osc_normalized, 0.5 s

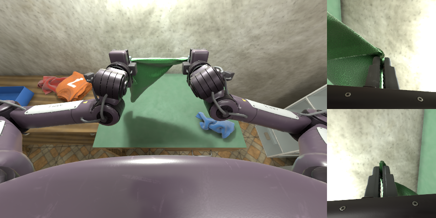R 523 -107 414, 92 1 -38, -38 -1 -92, 4. L 519 134 413, 92 1 -39, 39 0 92, 5. Base. Head 0 60. Camera 122 0 730, 50 0 -87, 0 -100 0

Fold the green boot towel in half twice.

[0.000, 0.000, 0.000, 0.000, 0.000, 0.000, 1.00, 0.000, 0.000, 0.000, 0.000, 0.000, 0.000, 1.00, 0.000, 0.000, 0.000, 0.000, 0.000]
